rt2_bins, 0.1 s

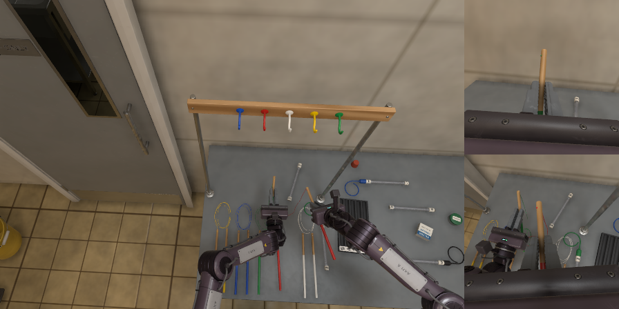R 590 -208 355, 59 22 -78, 24 -97 -9, 9. L 708 -81 190, 100 -7 -7, -7 -100 0, 9. Base. Camera 215 118 1533, 45 -2 -89, -3 -100 0

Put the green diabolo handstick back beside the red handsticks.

0 128 128 128 128 128 128 255 124 128 134 126 116 128 255 128 128 128
